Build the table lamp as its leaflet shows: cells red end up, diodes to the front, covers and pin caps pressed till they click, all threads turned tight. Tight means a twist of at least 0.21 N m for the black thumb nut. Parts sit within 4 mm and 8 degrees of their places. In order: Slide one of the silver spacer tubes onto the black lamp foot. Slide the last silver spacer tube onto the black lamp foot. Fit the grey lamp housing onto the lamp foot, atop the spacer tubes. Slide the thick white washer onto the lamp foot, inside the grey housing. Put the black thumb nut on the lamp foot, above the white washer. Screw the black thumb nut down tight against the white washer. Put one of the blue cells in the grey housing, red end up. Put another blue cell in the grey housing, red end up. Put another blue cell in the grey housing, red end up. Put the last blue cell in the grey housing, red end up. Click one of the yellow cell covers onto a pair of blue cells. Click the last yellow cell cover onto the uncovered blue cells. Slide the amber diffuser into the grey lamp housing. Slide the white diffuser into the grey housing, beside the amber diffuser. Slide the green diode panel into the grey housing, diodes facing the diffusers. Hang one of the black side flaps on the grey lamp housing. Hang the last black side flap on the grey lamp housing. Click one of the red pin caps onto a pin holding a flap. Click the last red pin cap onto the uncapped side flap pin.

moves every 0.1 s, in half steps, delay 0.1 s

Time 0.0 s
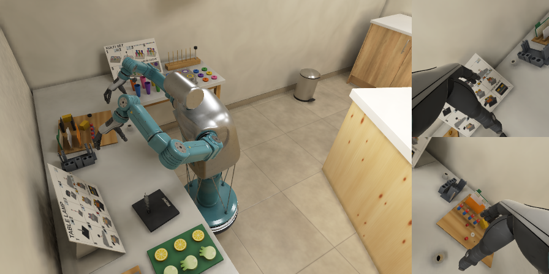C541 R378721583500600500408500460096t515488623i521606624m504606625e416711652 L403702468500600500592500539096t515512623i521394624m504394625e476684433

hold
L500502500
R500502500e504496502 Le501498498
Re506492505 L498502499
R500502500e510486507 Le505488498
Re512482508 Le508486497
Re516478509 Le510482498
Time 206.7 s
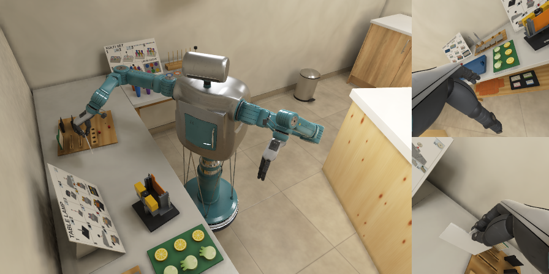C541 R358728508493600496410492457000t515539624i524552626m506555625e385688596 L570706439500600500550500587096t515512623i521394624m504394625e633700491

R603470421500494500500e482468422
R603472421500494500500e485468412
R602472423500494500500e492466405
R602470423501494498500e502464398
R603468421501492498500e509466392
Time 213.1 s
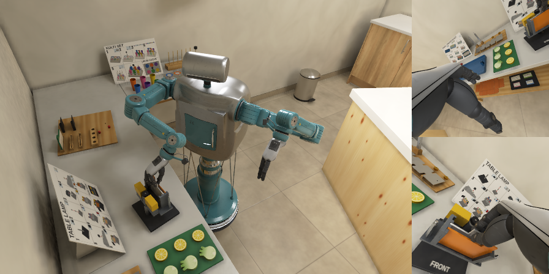C541 R453734439494600492415491448004t515536625i524554627m507557625e424679506 L570707439500600500550500587096t515512623i521394624m504394625e633701491

R497464503t500493499i499511499m500508500
R491454505t500487499i499514499m500513500e491472511
R473456516t500488500i500515499m500513500e476468520
R448472532500502500500i501510499m500507500
R422488546
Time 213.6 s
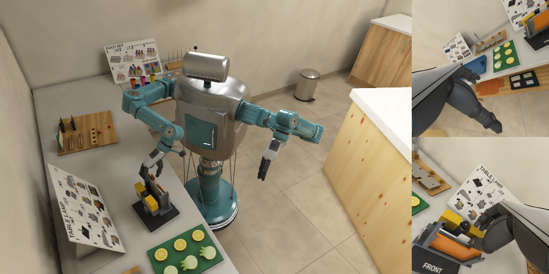C541 R445724444494599492415491449032t515523624i524571626m507571625e419673510 L571707439500600500550500587096t515512623i521394624m504394625e633701491

R402504557500504500500
R393512564502506501500e413502573
R391516567e417502581
R391514567503504499500e423508588
R389516566503506499500e429512595
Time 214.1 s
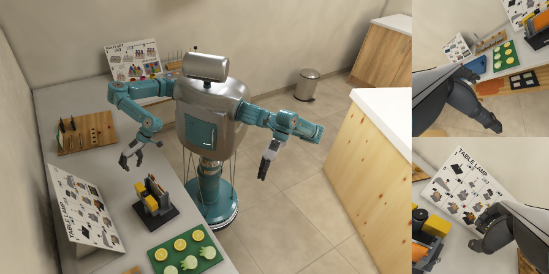C541 R419727459494600493413491452033t515523624i524571626m507571625e397674531 L570707439500600500550500587096t515512623i521394624m504394625e633701491

R389518566e439516597
R390518565502504501500e449516600
R390516565502506501500e457520601
R389516566502506501500e465522603
R391518567500504500500e474522602 Le498498499
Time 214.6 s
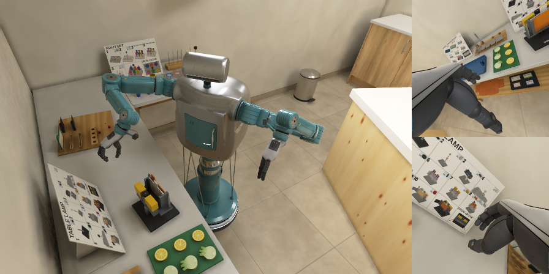C541 R387732479494600494411492456033t515523624i524571626m507571625e384679558 L570707439500600500550500587096t515512623i521394624m504394625e633701490

R389516566500504500500e484520598
R390516569502506501500
R388518568502506501500
R390516565500504500500
R389516566500504500500
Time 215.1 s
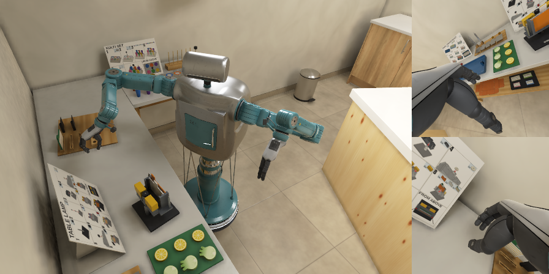C541 R361736496494600495409492459033t515523624i524571626m507571625e382685582 L570707439500600500550500587096t515512623i521394624m504394625e633701491

R390516569502506501500
R389516566502506501500
R390516565
R389516566500504500500
R392516565499506502500
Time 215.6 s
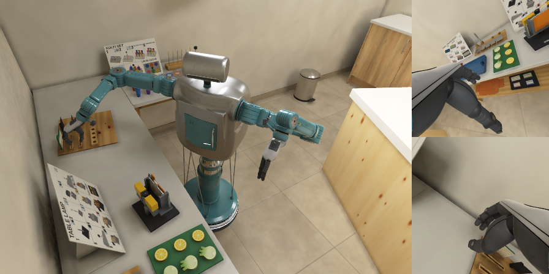C541 R331740514494600497407493463033t515523624i524571626m507571625e384689593 L570707439500600500550500587096t515512623i521394624m504394625e633701491

R394516564499506502500e499498506
R403514560
R416510550501504503500
R431510541502504501500
R444508532
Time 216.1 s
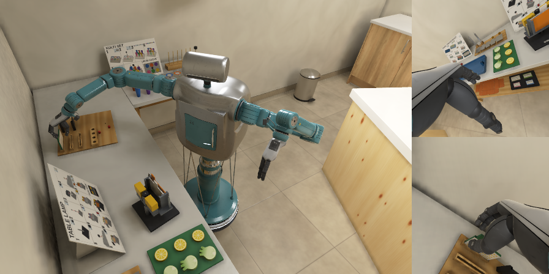C541 R307744529494600497406493466033t515523624i524571626m507571625e383689591 L570707439500600500550500587096t515512623i521394624m504394625e633701491

R453506527499502502500
R455506526
R467504520500502500500
R484504510
R495500502
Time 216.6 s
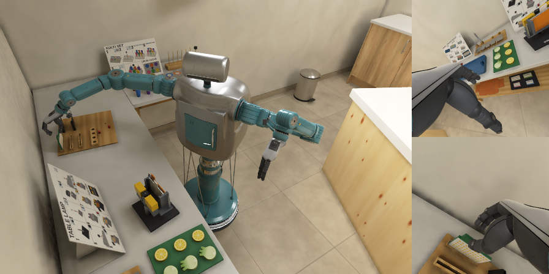C541 R298745535494600497406493468033t515523624i524571626m507571625e382690587 L570707439500600500550500587096t515512623i521394624m504394625e633701491

hold
hold
R501512498t501504500i500496500m500498500
R503524499502500501500t501506500i500494500m500495500
R503530499i500494500
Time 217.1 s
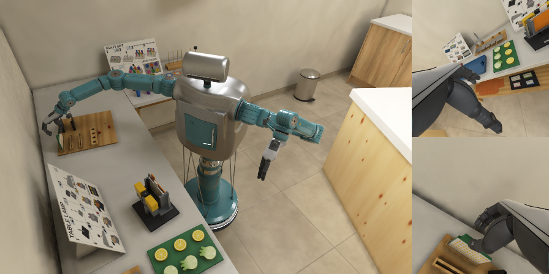C541 R298748535493600498406493468026t515527624i524567626m507568625e382691586 L570707439500600500550500587096t515512623i521394624m504394625e633701491

R501530498t500505500i500494500m500495500
R500528500t500504500i500494500m500495500
R500526500t500504500i500494500m500495500
R500520500t500504500i500494500m500495500
R500512500t500504500i500494500m500495500
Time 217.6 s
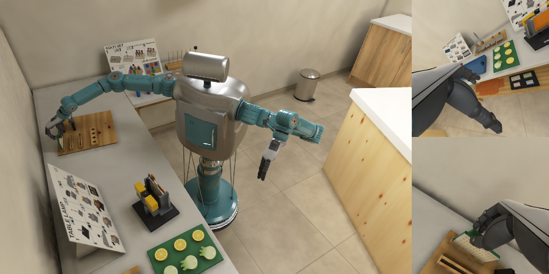C541 R298754534493600498406493468013t516532624i524559626m507561625e382693585 L570707439500600500550500587096t515512623i521394624m504394625e633701491

Rt500504500i500493499m500495500
R500502500t500504500i500493499m500495500
Rt500504500m500495500
Rt499500500i499500500m500495500
Rt500502499i499498499m500499499
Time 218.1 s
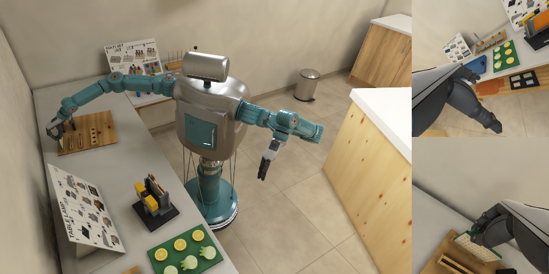C541 R298755534493600498406493468005t515534625i525554626m507555626e382693585 L570707439500600500550500587096t515512623i521394624m504394625e633701491

Rt500508497i498496498m499498498
Rt501514496i498493498m499496498
R500492500t501517494i498492497m499494497
R500478500t502516495
R504460495t502515495
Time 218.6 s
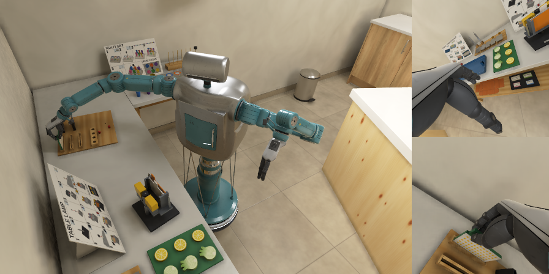C541 R298753534493600498406493468003t515536624i524553625m506555625e382693585 L570707439500600500550500587096t515512623i521394624m504394625e633701491

R516446490
R537442475500498500500m500494497
R565448457500496500500e504480530
R588458441500494500500
R603466432500494500500
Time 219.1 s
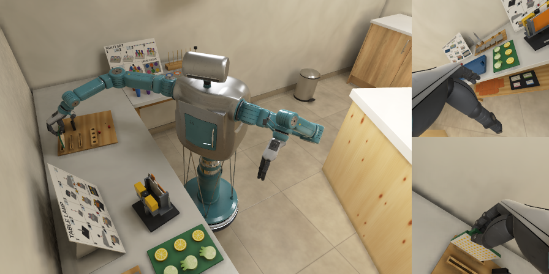C541 R311740526493600497407493465003t515536624i524553625m507555625e383688592 L570707439500600500550500587096t515512623i521394624m504394625e633701491

R610470427502494501500
R611470425503494499500
R611470425501494498500
R611472425501494498500e493480466
R612472426503492499500e492474455
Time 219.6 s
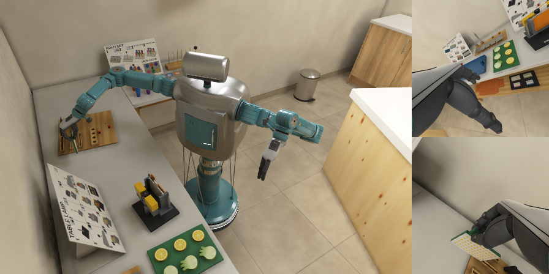C541 R340732506492600498408492460003t515536624i524553625m507555625e383686589 L570706439500600500550500587096t515512623i521394624m504394625e633701491

R612472426503492499500e494474445
R611472425503494499500e496474435
R611470425500494500500e501470426
R610470427500494500500e505468421
R610470427502494501500e510468415
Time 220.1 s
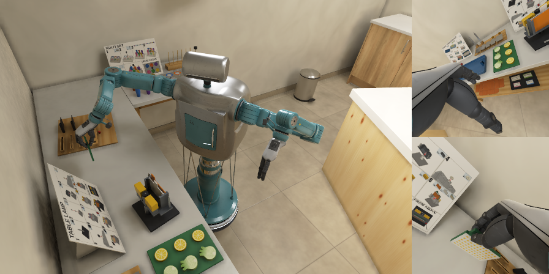C541 R369724486492600498411492455003t515536624i524553625m507555625e382678571 L570707439500600500550500587096t515512623i521394624m504394625e633701491

R610470427503494499500e518468407
R611472425503494499500e526468402
R610470427500494500500e535468402
R610470427500492500500e543470403
R610470427502492501500e555470402
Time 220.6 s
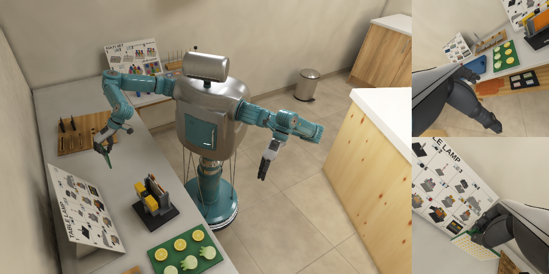C541 R401716464492600499414492449003t515536624i524553625m507555625e390670545 L570706439500600500550500587096t515512623i521394624m504394625e633700491

R612472427502494501500e563476403
R610472427500494500500e572478407
R610470427500492500500e580478415
R609470428500492500500e590482418
R609470428499494502500e595488426
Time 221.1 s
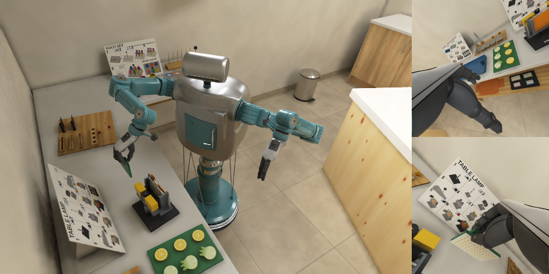C541 R427709446491600500417493444003t515536624i524553625m507555625e410664520 L570707439500600500550500587096t515512623i521394624m504394625e633701491

R604474430499494502500e600492433
R598476434500494500500e601494447
R585484442500494500500
R571496453
R550516468
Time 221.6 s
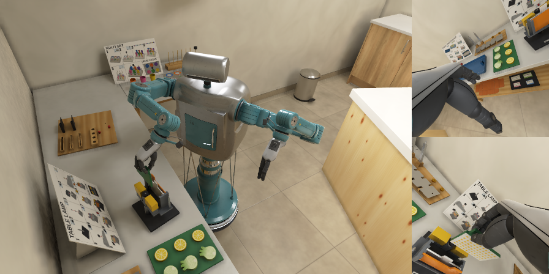C541 R451704430491600500420493441003t515536624i524553625m507555625e436664506 L570707439500600500550500587096t515512623i521394624m504394625e633701491

R525534483497498501500
R510540493
R501536498e490526493
R500522500e493522492
R500510500
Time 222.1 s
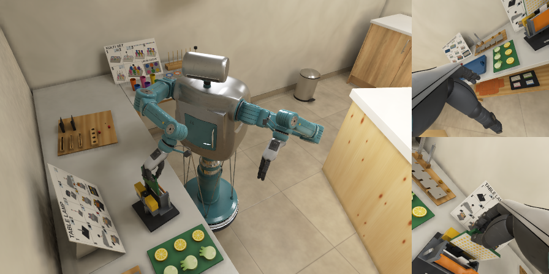C541 R455712427490600499420492440003t515536624i524553625m507555625e437670503 L570707439500600500550500587096t515512623i521394624m504394625e633701491

hold
Ri498494497m499493496
hold
hold
R502498505499502497500
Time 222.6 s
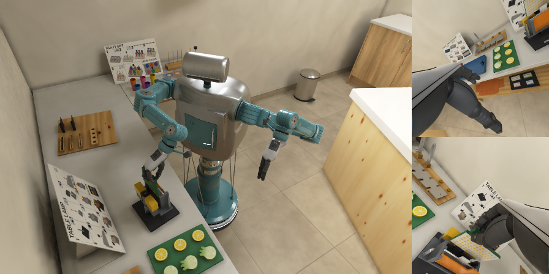C541 R455713427490600499420492440003t515536624i524553625m506554625e437670503 L570707439500600500550500587096t515512623i521394624m504394625e633701491

R502498510498504495500
R502496510498504495500
R502498510498504495500
R504500506
R501504503
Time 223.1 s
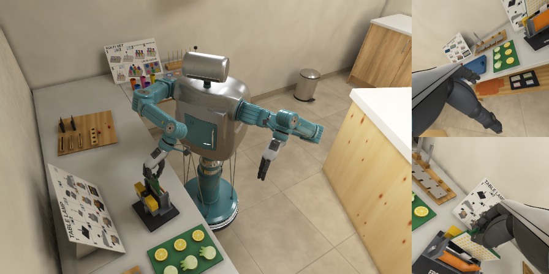C541 R456712429495600497418494443003t515536624i524553625m506554625e435670504 L570707439500600500550500587096t515512623i521394624m504394625e633701491

R500508500
R500510500
R499510502
R497508503
R497506501
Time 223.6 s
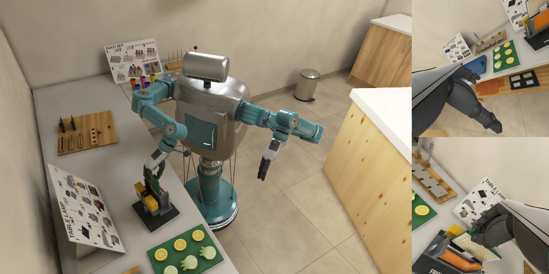C541 R455715430495600497418494443003t515536624i524554625m506554625e434671504 L570707439500600500550500587096t515512623i521394624m504394625e633701491

R501508498502500501500
R503510497504500502500
R503510497503500503500
R503510497503500503500
R503508497
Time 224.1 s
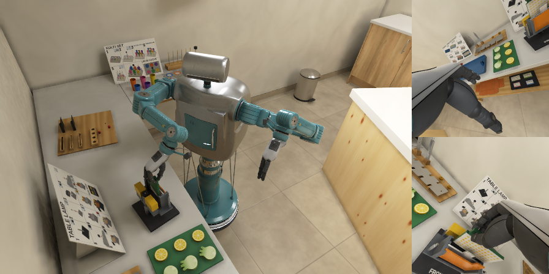C541 R456717429493600499418494443003t515536624i524554625m506554624e436672503 L570707439500600500550500587096t515512623i521394624m504394625e633701491

hold
hold
hold
R500490500
R500482500
R500476500
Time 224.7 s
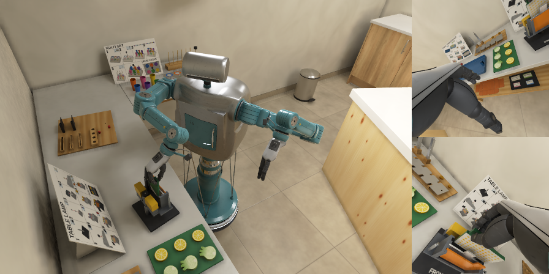C541 R456716429493600500418494443003t515536624i524554625m506554624e437672503 L570707439500600500550500587096t515512623i521394624m504394625e633701491

R500478500
R500486500
hold
hold
R500498500
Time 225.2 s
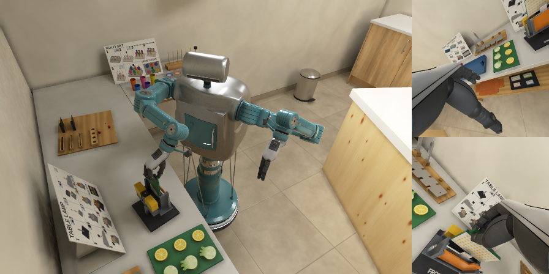C541 R456713429493600500418494443003t515536624i524554625m506554624e437671503 L570707439500600500550500587096t515512623i521394624m504394625e633701491

R497496501500492496500
R497494503500486489500
R497498503500490491500
R497504501
R500508500
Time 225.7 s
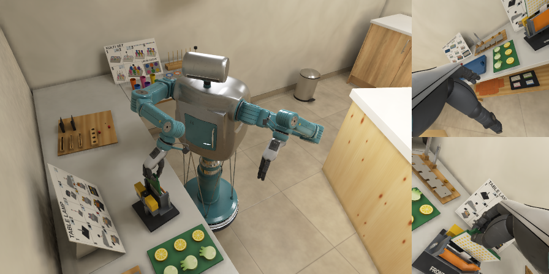C541 R456712429498600499422498438003t515536624i524554625m506554624e433671504 L570706439500600500550500587096t515512623i521394624m504394625e633701491

R500510500
R497510501t500515495i499494498m499494497
R497508501
R499508502502500501500
R502508501
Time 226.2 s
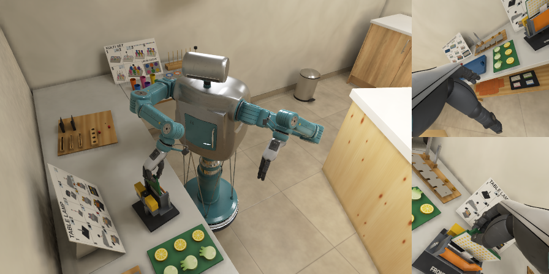C541 R455715429498600499422498438003t515536624i524554625m506555625e432672504 L570707439500600500550500587096t515512623i521394624m504394625e633701491

R503510497504500502500
R504510495503500503500
R503510497503500503500
R503506499503500503500
hold
